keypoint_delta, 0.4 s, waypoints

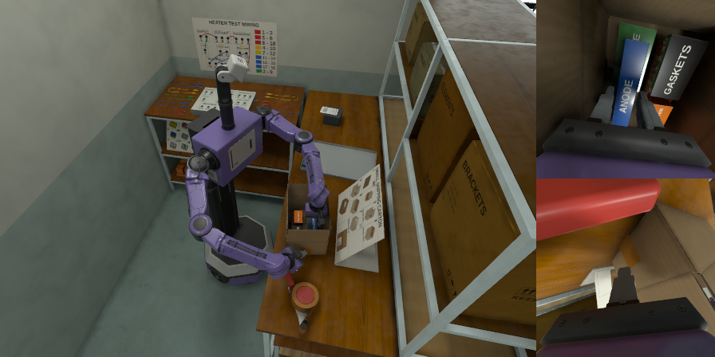R 138 1194 691, 57 59 57, -54 -25 80, 0. L 202 1193 855, 0 100 0, -100 0 5, 41. Base. Camera 1276, -1 72 69, 100 1 0

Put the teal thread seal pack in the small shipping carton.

R500500500 L501335512498499499499501508
